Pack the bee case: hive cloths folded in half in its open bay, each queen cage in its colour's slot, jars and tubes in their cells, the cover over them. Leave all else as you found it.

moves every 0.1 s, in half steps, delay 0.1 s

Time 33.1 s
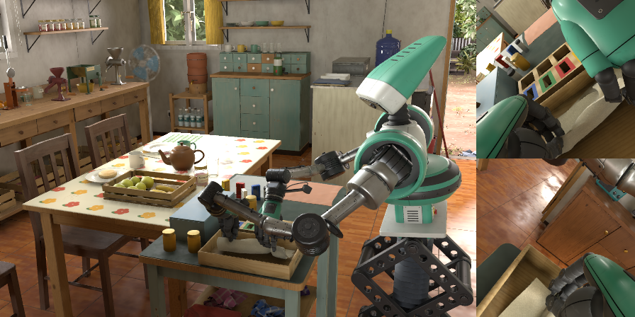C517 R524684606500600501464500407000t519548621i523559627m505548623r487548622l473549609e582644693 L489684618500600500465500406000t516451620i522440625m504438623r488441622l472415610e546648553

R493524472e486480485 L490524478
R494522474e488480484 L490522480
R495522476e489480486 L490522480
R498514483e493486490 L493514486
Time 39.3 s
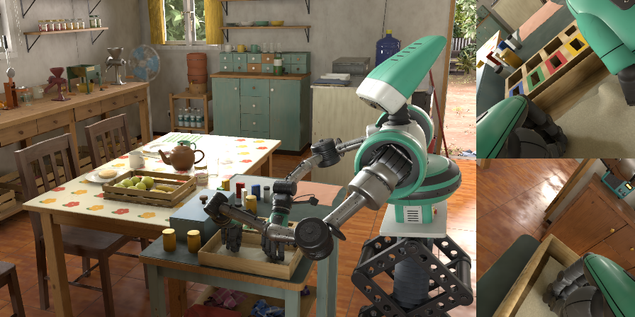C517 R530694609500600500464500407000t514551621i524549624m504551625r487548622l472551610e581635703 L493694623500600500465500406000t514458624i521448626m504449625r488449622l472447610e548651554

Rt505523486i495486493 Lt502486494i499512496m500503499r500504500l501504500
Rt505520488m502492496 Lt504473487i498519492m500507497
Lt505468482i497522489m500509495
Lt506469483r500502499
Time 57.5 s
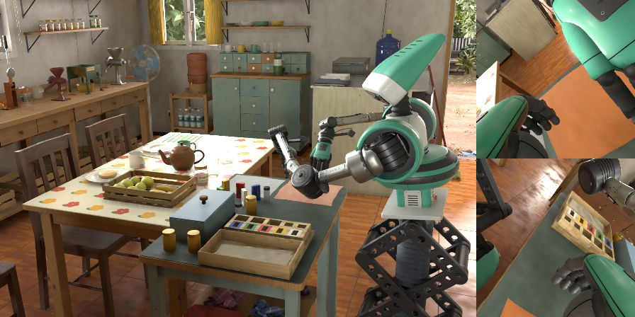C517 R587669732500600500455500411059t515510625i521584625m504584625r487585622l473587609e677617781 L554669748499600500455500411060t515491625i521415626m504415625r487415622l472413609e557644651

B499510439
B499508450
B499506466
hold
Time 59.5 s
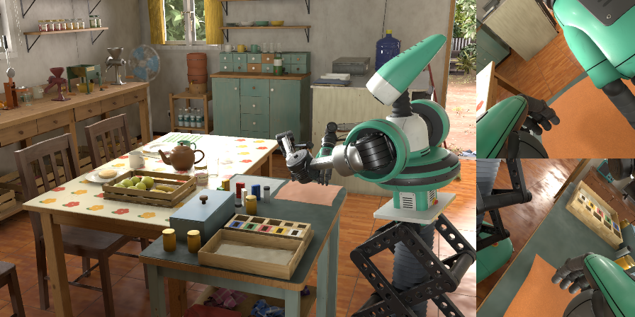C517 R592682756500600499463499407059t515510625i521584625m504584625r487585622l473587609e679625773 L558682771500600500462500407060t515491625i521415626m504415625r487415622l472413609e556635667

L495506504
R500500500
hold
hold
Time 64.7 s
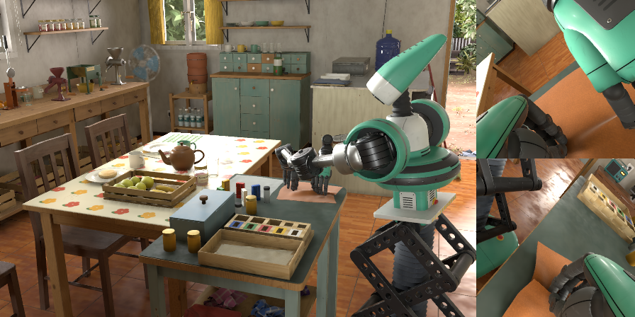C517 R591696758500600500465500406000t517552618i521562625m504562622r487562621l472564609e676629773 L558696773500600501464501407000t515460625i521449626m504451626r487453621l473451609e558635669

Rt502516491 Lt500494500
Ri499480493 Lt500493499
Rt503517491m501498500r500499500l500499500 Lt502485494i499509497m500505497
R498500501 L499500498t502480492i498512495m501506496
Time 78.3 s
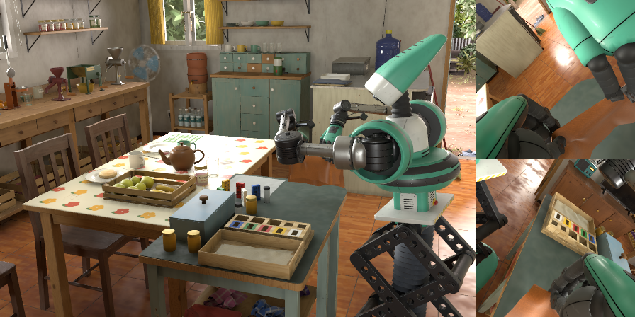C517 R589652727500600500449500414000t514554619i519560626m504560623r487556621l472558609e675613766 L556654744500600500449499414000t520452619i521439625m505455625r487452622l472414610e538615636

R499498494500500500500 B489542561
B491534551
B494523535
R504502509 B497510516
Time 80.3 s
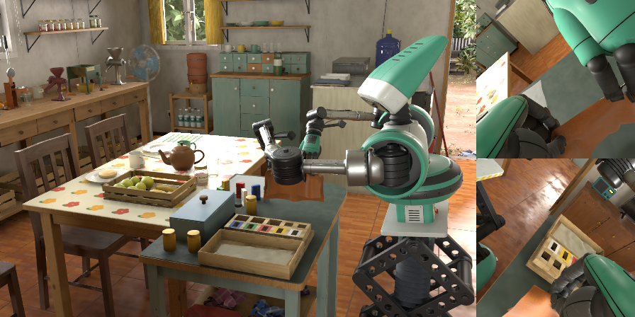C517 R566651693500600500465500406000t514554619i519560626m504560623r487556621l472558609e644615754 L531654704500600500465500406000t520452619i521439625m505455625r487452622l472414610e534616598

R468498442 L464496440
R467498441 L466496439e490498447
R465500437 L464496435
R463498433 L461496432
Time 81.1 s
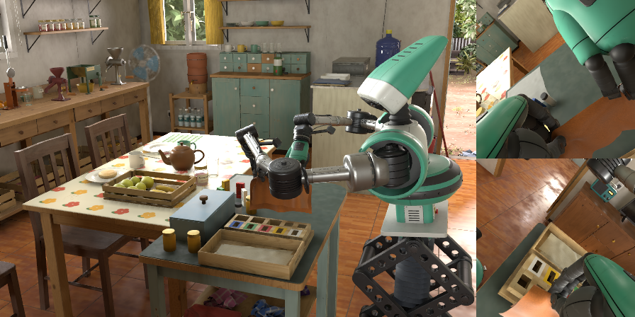C517 R552651668501600500465500406000t514554619i519560626m504560623r487556621l472558609e615617747 L516653677500600500465500406000t520452619i521439625m505455625r487452622l472414610e531617576

R459500420 L457500421
R461502419 L459504420e507498446
R464502422 L461502423
R467504427e440494449 L465502428
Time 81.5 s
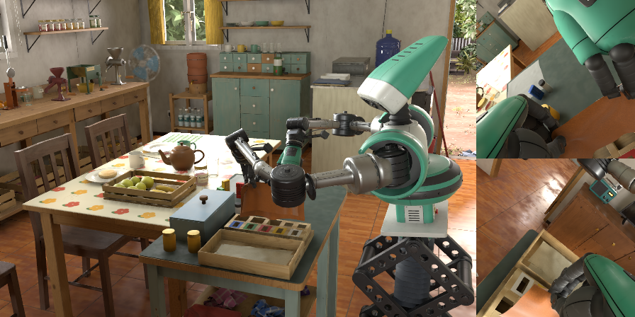C517 R543651652501600500465500406000t514554619i519560626m504560623r487556621l472558609e600617737 L507653661500600500465500406000t520452619i521439625m505455625r487452622l472414610e533617564

R470504434e451492455 L469504435
R474504442 L473504444
R480508450 L476508451
R484514457 L482514458
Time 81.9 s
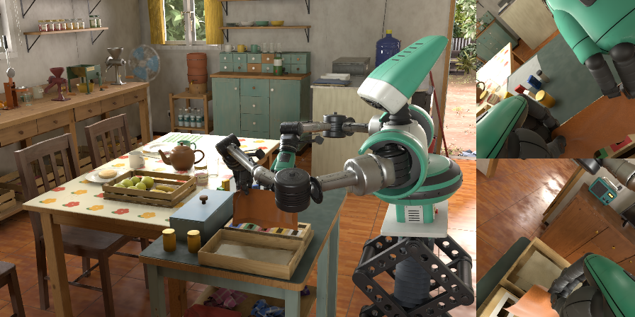C517 R537652639500600500465500406000t514554619i519560626m504560623r487556621l472558609e591616728 L501654648500600500465500406000t520452619i521439625m505455625r487452622l472414610e535618557

R486520462 L484518463
R488524466 L487522469
R491526471 L490524474
R493522477 L491522478
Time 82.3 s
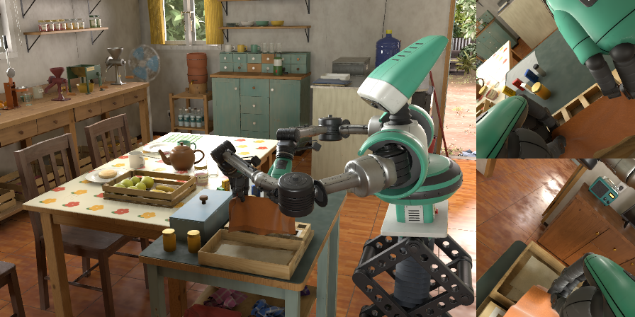C517 R534657631500600500465500406000t514554619i519560626m504560623r487556621l472558609e587618723 L498658641500600500465500406000t520452619i521439625m505455625r487452622l472414610e537620553

R498514486 L494514487
hold
hold
hold
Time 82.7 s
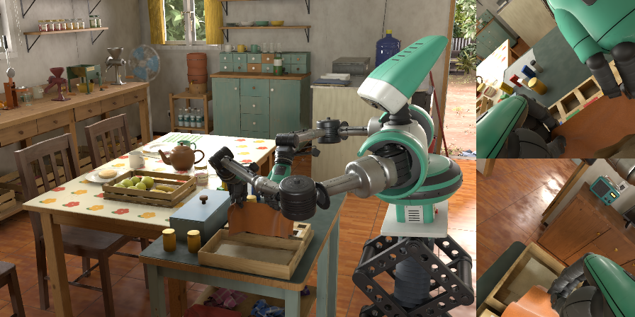C517 R534659629500600500465500406000t514554619i519560626m504560623r487556621l472558609e587619722 L497661638500600500465500406000t520452619i521439625m505455625r487452622l472414610e537620552

hold
hold
hold
hold
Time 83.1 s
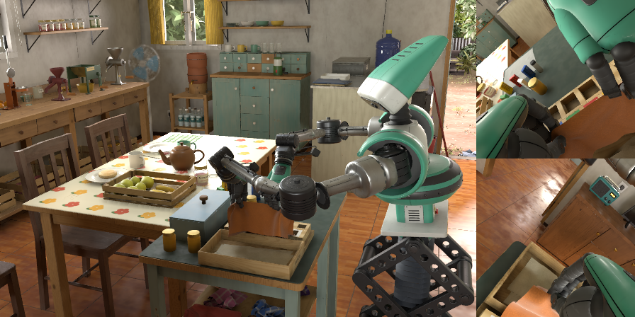C517 R534659629500600500465500406000t514554619i519560626m504560623r487556621l472558609e587619722 L497661638500600500465500406000t520452619i521439625m505455625r487452622l472414610e537620552

hold
R497510499 L495510503
R492522497 L491520504
R489528492 L490528503
R488528490 L489528501
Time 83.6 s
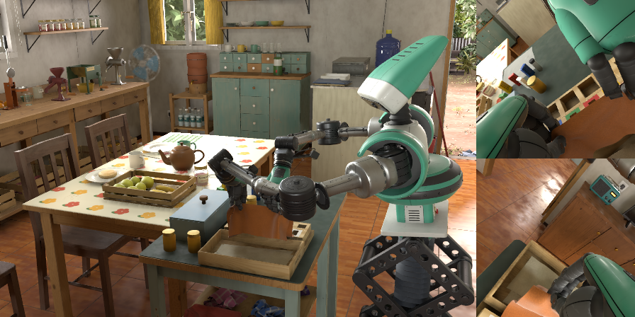C517 R532663629500600500465500406000t514554619i519560626m504560623r487556621l472558609e586621721 L496665639500600500465500406000t520452619i521439625m505455625r487452622l472414610e537622553

R491526486 L491526495
R492526484 L493524490
R493526477 L494522483
R494526474e488504479 L493522477e505500487
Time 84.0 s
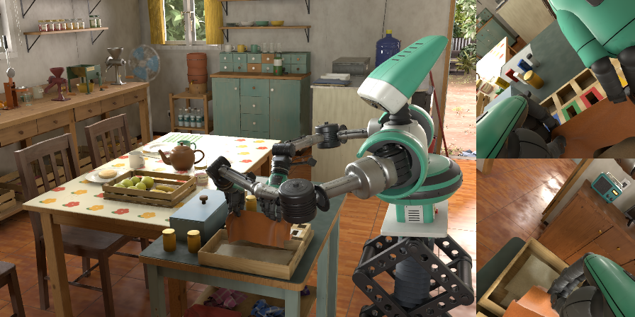C517 R530668626500600500465500406000t514554619i519560626m504560623r487556621l472558609e585623717 L495670637500600500465500406000t520452619i521439625m505455625r487452622l472414610e537624553

R495524471 L492522475
R494524470 L491522473
R496524469 L491524473
R494524470 L492522475
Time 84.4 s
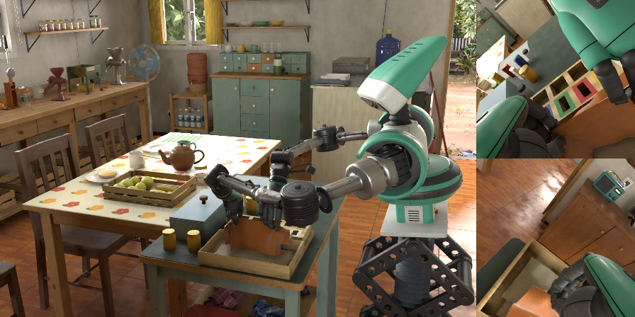C517 R529673620500600500465500406000t514554619i519560626m504560623r487556621l472558609e582625712 L493675631500600500465500406000t520452619i521439625m505455625r487452622l472414610e539624550

R496524469 L494522474
R496526469 L493522472
R496524469 L493522472502500499500
R494524470 L491522473
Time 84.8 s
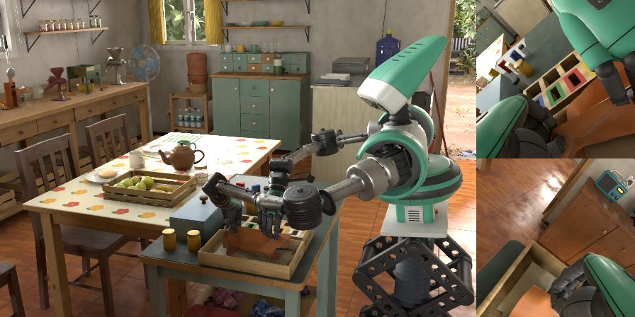C517 R527678614500600500465500406000t514554619i519560626m504560623r487556621l472558609e580627707 L492679625500600500465500406000t520452619i521439625m505455625r487452622l472414610e540626547

R494524470 L491522473
R494524470 L492522475
R495522471 L492520475
R496522473 L493520477
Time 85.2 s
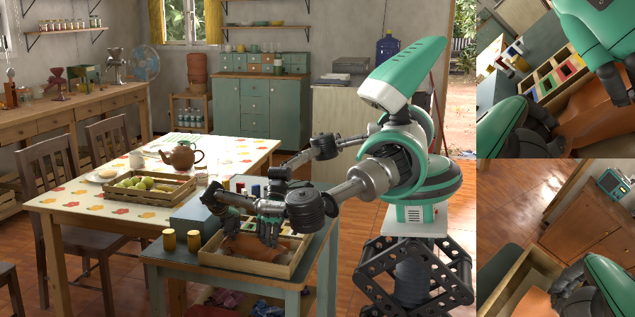C517 R526683608500600500465500406000t514554619i519560626m504560623r487556621l472558609e579629701 L490684620500600500465500406000t520452619i521439625m505455625r487452622l472414610e542627545

R496522473 L493518477
R497522475 L494518478
R495520476 L492518479
R497518479 L494516483
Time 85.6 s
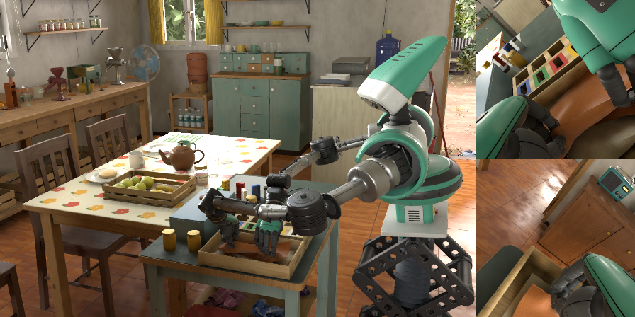C517 R524687603500600500465500406000t514554619i519560626m504560623r487556621l472558609e578632695 L489688615500600500465500406000t520452619i521439625m505455625r487452622l472414610e542628544

R498510487 L495508489
R501504493
hold
hold
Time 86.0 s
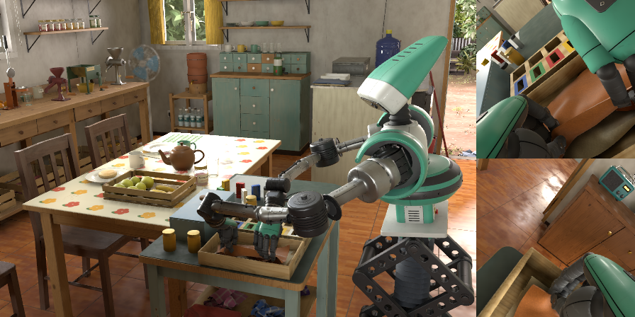C517 R524689602500600500465500406000t514554619i519560626m504560623r487556621l472558609e578632693 L489690613500600500465500406000t520452619i521439625m505455625r487452622l472414610e543629544

hold
R499500489 L499496503
R497498479 L499494503l500501500
Rt504510494i501482493m501496499r500501500l500501500 Lt498488494i500515495m500503497r500498500l500506501
R502496490t502493502i501492497m501498501r500503500l500503500 L498494501t496502501i500507498m499493499r500492500l499514501
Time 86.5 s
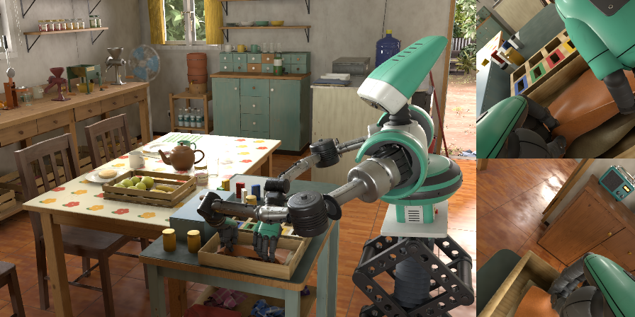C517 R523688599500600500465500406000t514554619i520560626m504560623r487556621l472558609e578632691 L489689613500600500465500406000t521452620i521439625m505455624r487452622l472416610e543628544

Rt501479505i501501499m500501502r500506500l500506500 Lt494515505i500499500m499484501r500484501l501519499
Rt500477506i499502499m500502502r500506500l500506500 Lt493517505m499484501r500487500l501515499
R501500502t501477505i499503499 Lt494517504m499486502r500493500
Rt500491501i500502500m500501500 Lt498507501m500495500
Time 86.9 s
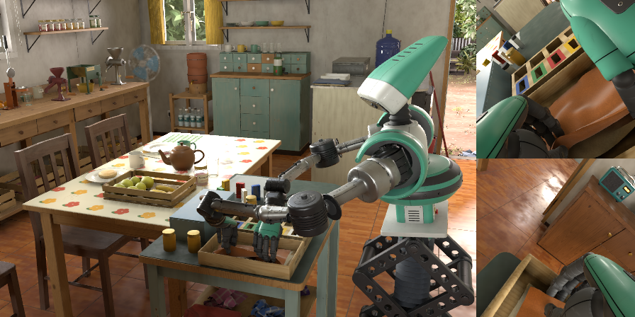C517 R524688599500600500465500406014t515532624i521561625m504562626r487562621l472564609e578632691 L488689614500600500465500406014t515468625i521439625m504439625r487438622l473435610e543628544

Rt500499500 Lt500501500m500499500
R500498500t500501500i500503501m500502500r500503500l500503500 L502498499t501500500i500497501m500499500r500498500l500498500
Rt500499500i500504500m500504500r500504500l500504500 Lt501502499i500496500m500497500r500496500l500496500
R501496502 L501498497t501502500i500497500m500498500r500497500l500497500
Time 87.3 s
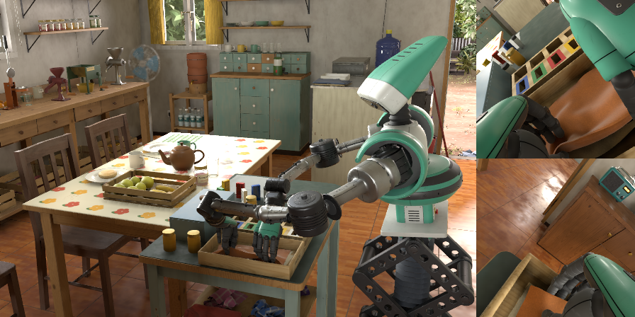C517 R523688599500600500465500406019t515530625i521564626m504564625r487565621l472567609e578632691 L488688614500600500465500406019t515470625i521436626m504436625r487436622l473434610e543628544

Rt500495500i500505500m500506500r500505500l500505500 L499498498t500505500i500494500m500495500r500494500l500494500
R501494502t500498500i500502500m500502500r500502500l500502500e497490504 L499494498t500503500i500497500m500498500r500497500l500498500
R501486502t500494500i500506500m500506500r500506500l500506500 L500486500t500506500i500494500m500494500r500494500l500494500
R501476502t500498500i500502500m500501500r500502500l500502500 L500476500t500502500i500499500m500498500r500499500l500499500
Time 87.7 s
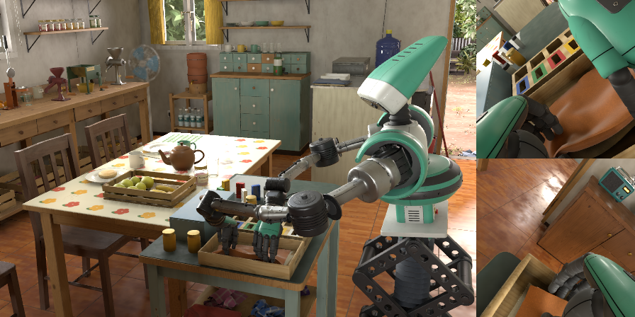C517 R524687599500600500465500406028t515526624i521568625m504569625r487569621l472571609e577631692 L488687613500600500465500406028t515475624i521431625m504432625r487431622l473429610e543628543

R502468504t500493500i500507500m500506500r500506500l500506500 L500468500t500506500i500494500m500493500r500494500l500493500e499482494
R504464505t500498500i500501500m500502500r500501500l500501500 L500464500t500502500i500498500m500498500r500498500l500498499
R505462511t500493500i500506500m500507500r500506500l500507500 L503462507t500507500i500493500m500493500r500493500l500493499
R507460519t500498500i500501500m500502500r500502500l500502500 L508460516t500502500i500498500m500499500r500498500l500499500
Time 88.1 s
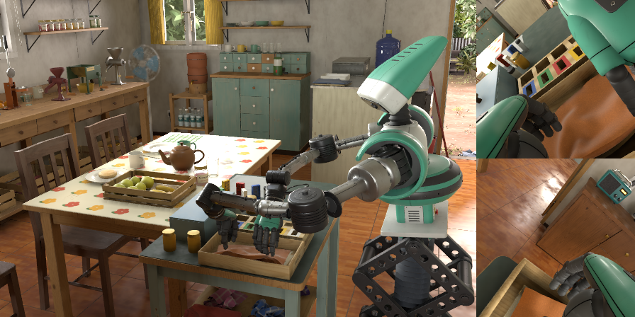C517 R524680600500600500465500406037t515521624i521573625m504574625r487574621l472576610e577628694 L488680614500600500465500406038t515479624i521427625m504426625r487426622l472424609e542625543

R509462529t500493500i500507500m500506500r500507500l500507500 L510458526t500507500i500494500m500494500r500494500l500494500
R514460533t500498500i500502500m500501500r500502500l500501500 L514458533t500502500i500499500m500499500r500499500l500499500
R513458536t500493500i500507500m500506500r500506500l500506500 L516458537t500507500i500493500m500493500r500493500l500493500
R513462536i500505500m500505500r500505500l500505500 L515460535
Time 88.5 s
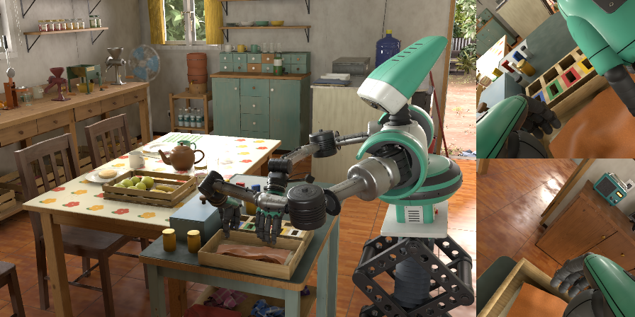C517 R526671607500600500465500406048t515516624i521578625m504578625r487579621l472581610e578625701 L491672620500600500465500406048t515484624i521422625m504422625r487421622l472419609e541623544

R509476522t500495500 L510474524
R504490509
hold
hold
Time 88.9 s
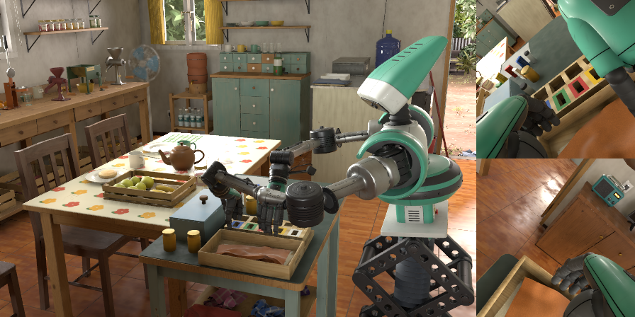C517 R528668610500600500465500406057t515511624i521583625m504583625r487583621l472586610e579624704 L492668623500600500465500406056t514489624i521417625m504417625r487417622l472415609e541622545

hold
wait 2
Lt500503500i500496500m500498500r500501499
Lt500510501i501489501m501492501r501515495l501507500
Lt500518500i502483500m502484501r502535478l504529494
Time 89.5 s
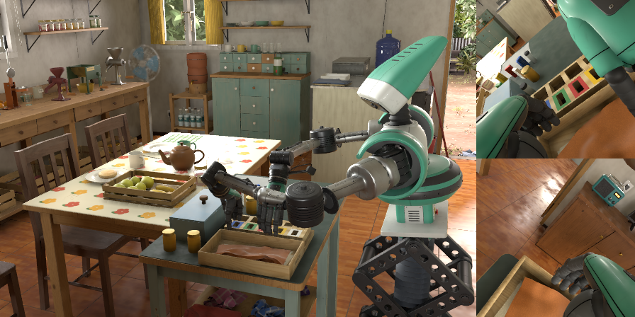C517 R528668610500600500465500406057t515511624i521583625m504583625r487583621l472586610e579623704 L492669623500600500465500406059t514490624i521415626m504416625r487418621l472415609e541622545

Lt501520498i502484499m502480500r502539459l506543475
Lm502484499r501527456l506537454
Li501493499r501510470l502519460
Ll500502478
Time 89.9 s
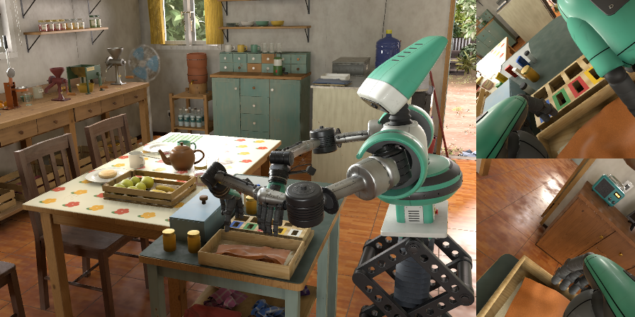C517 R528668610500600500465500406057t515511624i521583625m504583625r487583621l472586610e579623704 L492669623500600500465500406096t515510623i523397625m506395626r489460577l479462575e541622545

Ll500499492
Lt500501500r500500498
Lr500499495l501500497
Rt500497500i500504501m500502500r500498500 Lr500500498
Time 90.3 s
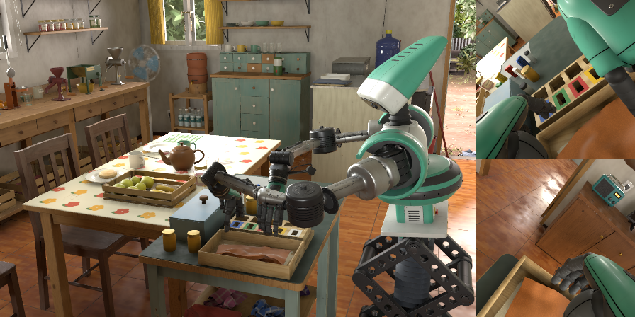C517 R528668610500600500465500406057t515511624i521583625m504583625r487583621l472586610e579623704 L492669623500600500465500406096t515512623i524394624m507394625r490461570l479461561e541622545

Rt500490501i501510501m501508501r501484494l502491500 Lr500500498
Rt500482500i502517500m502516501r501466478l504469492 Lr500500499
Rt501481499i502516499m502520500r502461456l507453469
Rt501487498m502516499r503474455l505464454
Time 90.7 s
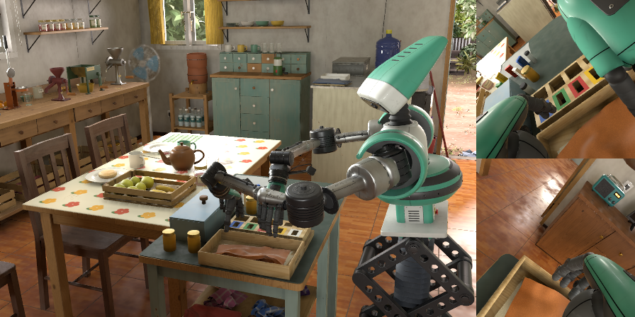C517 R528668610500600500465500406083t514497625i522596626m505594627r487557608l475564607e579623704 L492669623500600500465500406096t515512623i524394624m507394625r490460567l479461560e541622545

Ri501506498l502484462
Rt500497499l500501480
Rl500502494
Rr500500496l501501496
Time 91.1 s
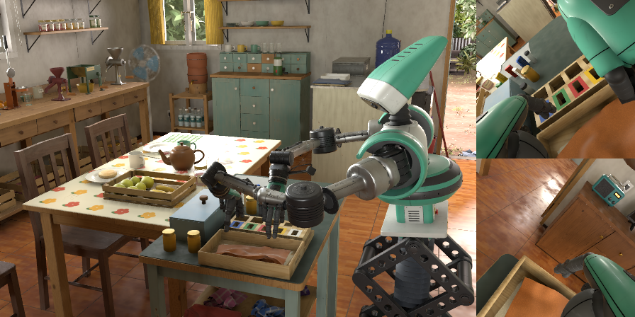C517 R528668610500600500465500406096t515488623i523602626m506606625r490540570l478539563e579623704 L492669623500600500465500406096t515512623i524394624m507394625r490460567l479461560e541622545

hold
hold
hold
hold
hold
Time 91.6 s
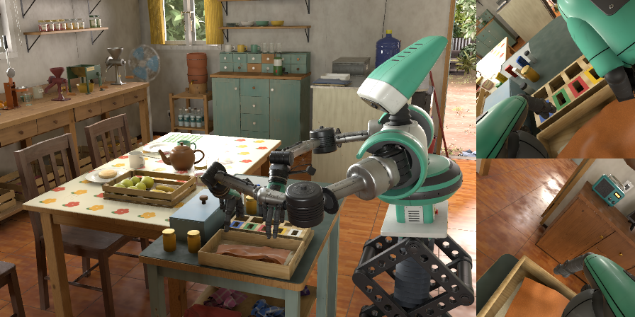C517 R528668610500600500465500406096t515487623i523601626m506606625r490540566l479539560e579623704 L492669623500600500465500406096t515512623i524394624m507394625r490460567l479461560e541622545

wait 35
R502500504500510500500t500502501i500502499m500498500e502490508 L496502502t500498501i500502501m500502500
R502500508500520500500t500505502i501500500m500497500 L493504503t500495501i500505501m500503500
R502500513498528501500t500507502i500502499m500499500 L489506505t500494502i500504501m500501500
R502502513499530503500t500514503i500499500m500496501r500501498l500500499 L489508505t500489503i500505502m500502501r500500499l500500499
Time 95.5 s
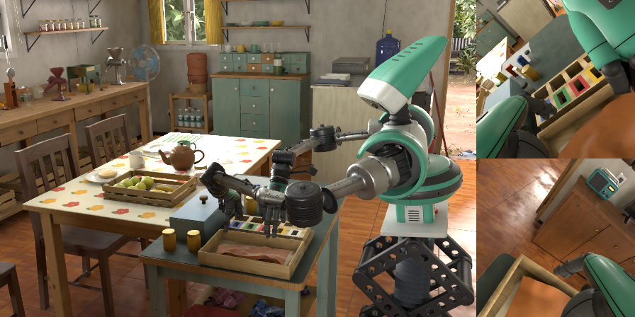C517 R528669611500600500454500411095t515492624i524599626m506604625r490540566l479539560e579622707 L491669624500600500465500406096t515509624i524399625m506396625r490460567l479461560e540622546

R503502512499530503500t500502500i500500499m500496500r500501500l499500500 L489510505t500498501i500502500m500502500l500499500
R503502512500530500500t500502500i500501499l500500501 L488510503t500498500i500505500m500505500
R503504512500532500500t500499498i501504498m500497499r500500501l500500501 L488510503l500500501
R502504513498534501500t500502499i501501498m500496499 L491510504t500496499i500503500m500506500
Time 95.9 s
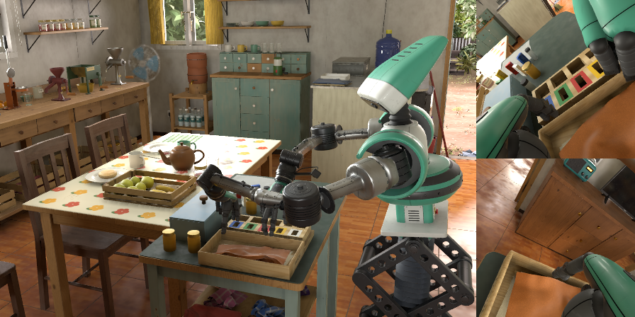C517 R528669614499600500436499424085t515497625i523595627m506600625r490541566l479539560e580621709 L488672625500600500465500406087t515504625i524403626m506400625r490460566l479461560e539623549

R502506513499536503500t500503500i501497498m500495500 L491512504t500498499i500504500
R502508513500536500500t500505500i500496498m500495500e502496504 L488512503t500495500i500504500m500507500
R503508512500536500500t500506500i500495499m500494500 L490512503t500496500i500504500
R503508512499536503500i500496500m500495500 L491514504t500493500i500504500m500507500
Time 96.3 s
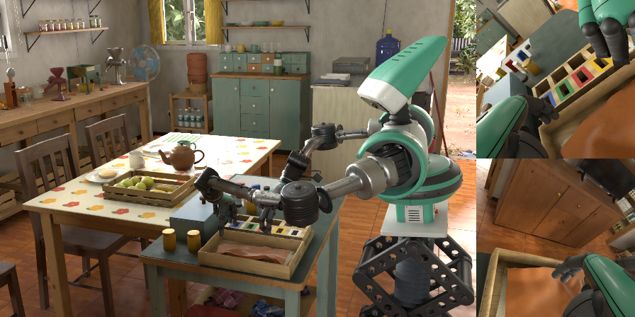C517 R528671616498600499418498442075t516502624i524591625m506594625r490541566l479539560e581621711 L486674625500600500465500406077t515499625i524408626m506407625r490460566l479461560e538624551

R503510512499536503500t499505500i500495500m500495500 L493516503t500495500i500504500
R503510512498536501500t499505500i500495500m500495500 L493514503t500495500i500506500m500507500
R503510510500536500500t500505500i500496500m500495500 L493514503t500496500i500504500
R503512510500536500500t500504500i500495500m500495500 L495514503t500494500i500506500m500507500
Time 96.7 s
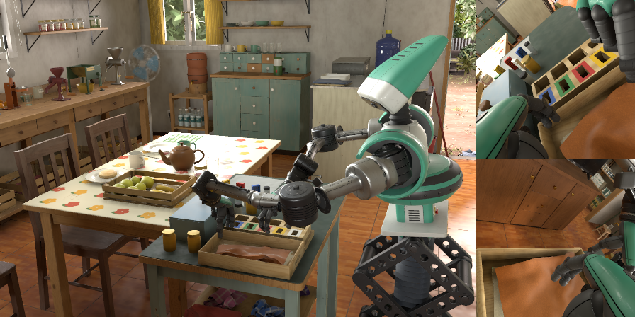C517 R529673619497600499406497465063t515508624i524586625m506587625r490541566l479539560e581623709 L484677626500600500465500406064t515493625i524414626m506414625r490460566l479461560e538625553

R503512510500536500500t500504500i500495500m500495500 L494516501t500491500m500505500
R503512512501536502500t500504500i500495500m500495500e495504485 L496516502t500495500i500504500m500505500
R503512510501534502500t500504500i500495500m500495500e494504483 L496516502t500497500i500505500m500505500
R501514511501534502500t500504500m500495500e494508483 L496514502t500497500m500505500
